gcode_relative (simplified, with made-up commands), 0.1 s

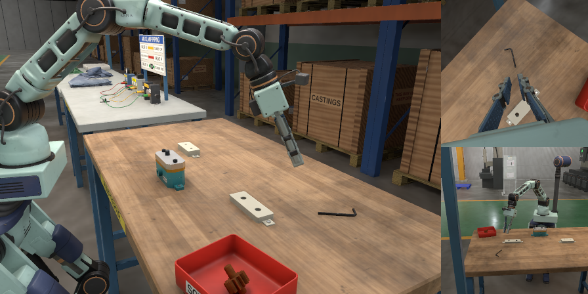R 711 -285 151, 40 -14 -91, -32 -95 1, 20. Base. Camera 373 -1008 431, 20 93 -31, 98 -21 0

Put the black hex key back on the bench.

M2
